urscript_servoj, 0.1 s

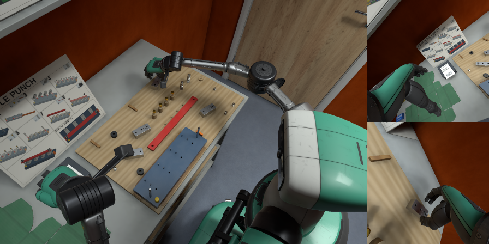R joints 102 34 -99 58 68 -51 13, 743 -289 906, 9 -33 -94, 97 24 0, 41, tips 15 19 125, 23 75 125, 6 75 125, -10 40 66, -22 39 60. L joints 104 60 -41 96 76 -110 26, 491 338 1221, 0 0 -100, -100 0 0, 96, tips 15 12 123, 21 -106 124, 4 -106 125, -13 -107 122, -28 -104 102. Torso joints 207. Base. Camera 228 393 1813, 25 -50 -83, -83 -55 8
servoj([1.7735, 0.6008, -1.7332, 1.0039, 1.1887, -0.8849, 0.2303]) # right
rq_move(145) # right
set_thumb([0.015, 0.019, 0.125]) # right
set_index([0.023, 0.075, 0.125]) # right
set_middle([0.006, 0.075, 0.125]) # right
set_ring([-0.010, 0.040, 0.066]) # right
set_little([-0.022, 0.039, 0.060]) # right
servoj([1.8139, 1.0547, -0.7239, 1.6749, 1.3216, -1.9204, 0.4583]) # left
rq_move(0) # left
set_thumb([0.015, 0.012, 0.123]) # left
set_index([0.021, -0.106, 0.124]) # left
set_middle([0.004, -0.106, 0.125]) # left
set_ring([-0.013, -0.107, 0.122]) # left
set_little([-0.028, -0.104, 0.102]) # left
set_torso([0.207])
set_base([0.000, 0.000, 0.0000])

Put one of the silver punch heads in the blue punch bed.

servoj([1.7743, 0.6044, -1.7345, 1.0104, 1.1836, -0.8815, 0.2369]) # right
rq_move(146) # right
set_index([0.024, 0.075, 0.126]) # right
set_middle([0.006, 0.074, 0.125]) # right
set_little([-0.021, 0.039, 0.059]) # right
set_base([0.000, 0.000, 0.0002])
